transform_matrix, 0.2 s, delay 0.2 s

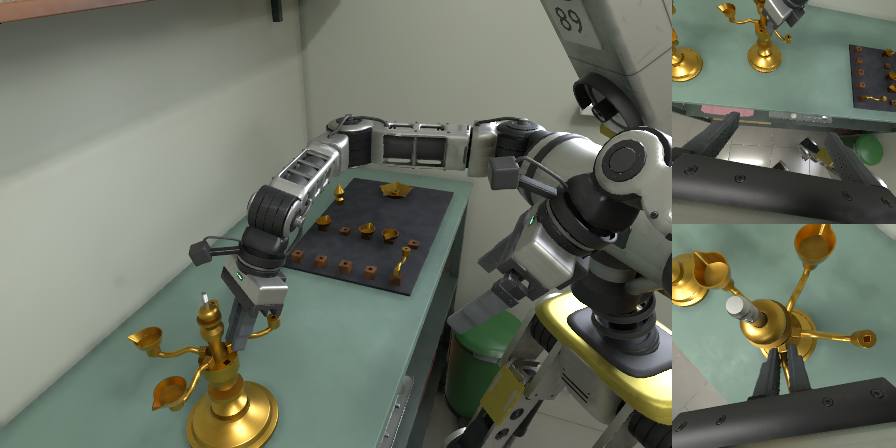R 580 -146 168, 40 9 -91, 24 -97 0, 11. L 313 47 326, 37 -44 -82, -76 -65 0, 110. Base. Camera 593 381 665, -27 -81 -52, -94 34 -3
right matrix: 0.886 0.238 0.399 0.580 0.219 -0.971 0.094 -0.146 0.410 0.004 -0.912 0.168; gripper: 0.011
left matrix: 0.527 -0.763 0.374 0.313 -0.626 -0.647 -0.436 0.047 0.575 -0.004 -0.818 0.326; gripper: 0.110
base: 0.000 0.000 0.000

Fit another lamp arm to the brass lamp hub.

right gripper: 0.051
left matrix: 0.527 -0.763 0.375 0.313 -0.626 -0.647 -0.436 0.047 0.575 -0.005 -0.818 0.327
